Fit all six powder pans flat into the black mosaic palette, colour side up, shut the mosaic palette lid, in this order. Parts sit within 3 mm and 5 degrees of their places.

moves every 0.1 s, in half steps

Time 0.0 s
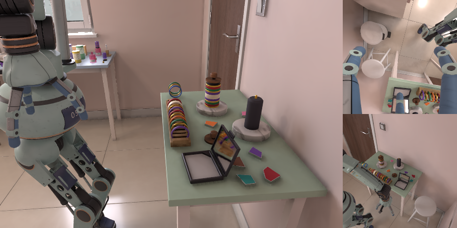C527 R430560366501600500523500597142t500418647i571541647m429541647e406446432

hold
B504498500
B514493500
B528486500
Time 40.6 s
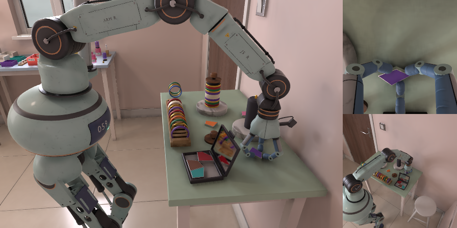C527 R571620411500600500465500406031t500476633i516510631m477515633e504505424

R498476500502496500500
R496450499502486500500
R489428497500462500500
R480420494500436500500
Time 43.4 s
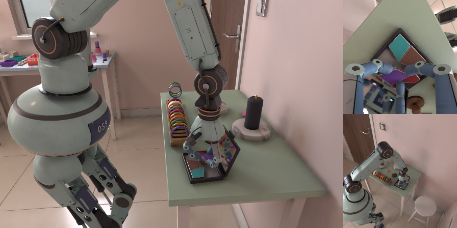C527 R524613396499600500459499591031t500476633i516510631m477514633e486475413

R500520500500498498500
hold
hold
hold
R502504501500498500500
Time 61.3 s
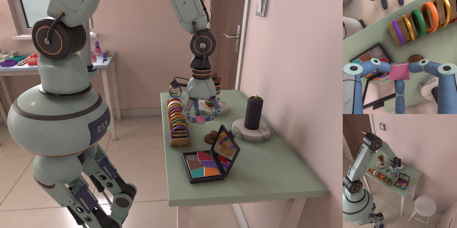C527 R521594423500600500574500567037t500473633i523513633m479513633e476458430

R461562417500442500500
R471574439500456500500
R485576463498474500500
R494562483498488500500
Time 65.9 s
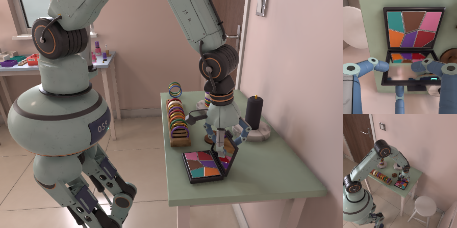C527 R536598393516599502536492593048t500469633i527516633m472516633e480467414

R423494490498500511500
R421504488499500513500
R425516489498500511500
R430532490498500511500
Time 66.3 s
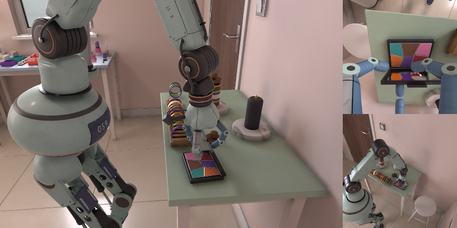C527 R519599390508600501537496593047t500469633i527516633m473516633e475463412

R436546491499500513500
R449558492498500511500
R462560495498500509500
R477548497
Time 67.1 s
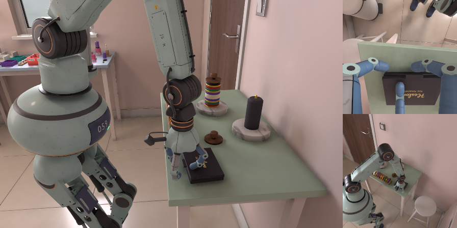C527 R506616388501600500537500593047t500469633i527516633m474516631e481472406

R498520500
Rm498500503
Rm497501505
hold
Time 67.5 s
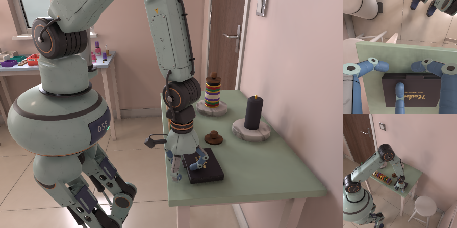C527 R507617388501600500537500593046t500469633i527516633m474515629e481473405

Rm497501506
R496506499
R492492500m496502507
R487474499
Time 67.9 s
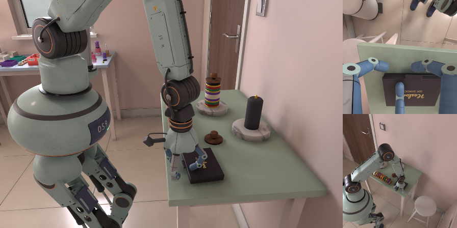C527 R505615388501600500537500593048t500469633i527516633m471516635e480472406

R481448496
R476424495m501499499
R476422495m502499497
R479434497m503499497
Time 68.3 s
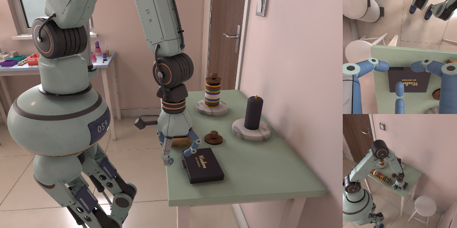C527 R500600387501600500537500593048t500469633i527516633m472516634e471461409

R485454497
R492470500
R496486501
hold
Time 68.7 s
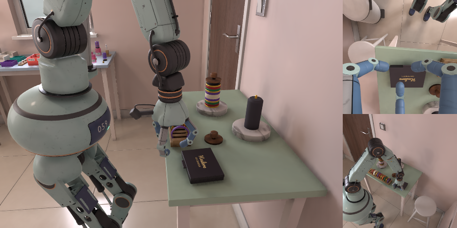C527 R499595387500600500537500593047t500469633i527516633m473516633e466456412

hold
hold
hold
hold
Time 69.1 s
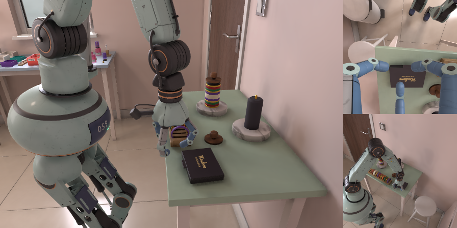C527 R499595387500600500537500593047t500469633i527516633m473516633e466456412

hold
hold
hold
hold
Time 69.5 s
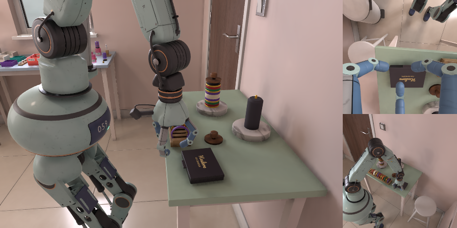C527 R499595387500600500537500593047t500469633i527516633m473516633e466456412

done
